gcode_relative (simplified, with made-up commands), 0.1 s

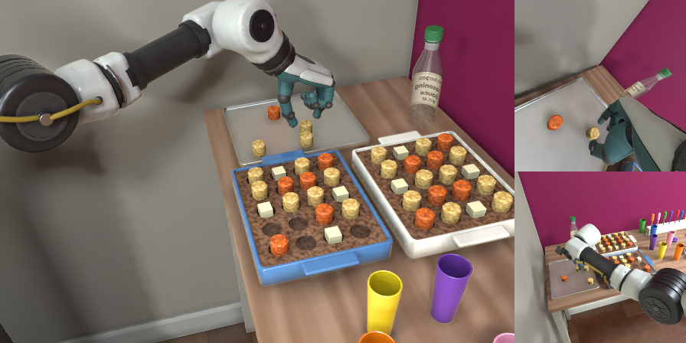R 730 -236 41, 0 0 -100, 97 -26 0, 20, tips 15 23 124, 15 71 125, 7 43 74, -10 40 66, -21 39 59. Base. Camera 201 -731 487, 50 61 -61, 73 -68 -8

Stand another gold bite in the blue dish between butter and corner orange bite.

G91 G1 X0.1 Y-0.1 Z-3.9 A0.0 B0.0 C0.0 S19.2
M100 (thumb) -0.1 2.0 0.0
M100 (index) 0.4 -1.6 0.0
